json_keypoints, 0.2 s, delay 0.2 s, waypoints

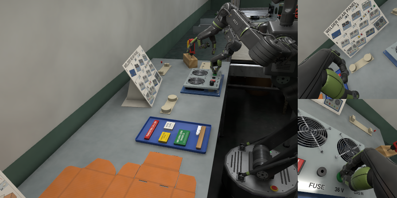R 379 -100 79, 3 -1 -100, 96 -26 3, 0, tips 15 42 123, 24 50 125, 6 49 125, -10 41 61, -21 40 55. L 404 267 329, -1 -1 -100, -100 1 1, 61, tips 14 -6 125, 19 -31 88, 4 -132 119, -9 -33 67, -19 -34 62. Base. Camera 239 1443 690, 34 -81 -47, -93 -35 -7
{"right": {"points": [376.0, -99.4, 199.2, 369.6, -97.8, 79.0, 388.9, -103.0, 79.5], "thumb": [15.4, 41.7, 123.3], "index": [24.1, 50.2, 125.0], "middle": [6.3, 49.3, 125.1], "ring": [-10.0, 41.2, 60.7], "little": [-21.4, 40.3, 54.8]}, "left": {"points": [405.1, 267.5, 448.7, 363.4, 267.0, 329.2, 444.1, 266.2, 328.3], "thumb": [13.7, -5.6, 124.8], "index": [19.4, -30.8, 87.7], "middle": [4.4, -131.7, 118.6], "ring": [-9.2, -32.8, 67.1], "little": [-19.3, -33.7, 62.0]}, "base": [0.0, 0.0, 0.000]}

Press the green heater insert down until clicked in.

{"right": {"points": [376.2, -99.4, 194.8, 369.7, -97.8, 74.6, 389.0, -103.0, 75.1], "thumb": [17.2, 60.0, 115.8], "index": [21.2, 40.3, 121.0], "middle": [5.2, 40.6, 119.9], "ring": [-10.1, 41.3, 60.8], "little": [-21.0, 40.2, 54.9]}, "left": {"points": [405.7, 268.0, 448.4, 363.8, 267.5, 328.9, 444.7, 266.8, 327.9], "thumb": [14.0, -6.2, 124.8], "index": [19.4, -30.8, 87.6], "ring": [-9.7, -32.6, 67.1], "little": [-18.4, -33.8, 62.1]}, "base": [-0.1, 0.2, 0.000]}
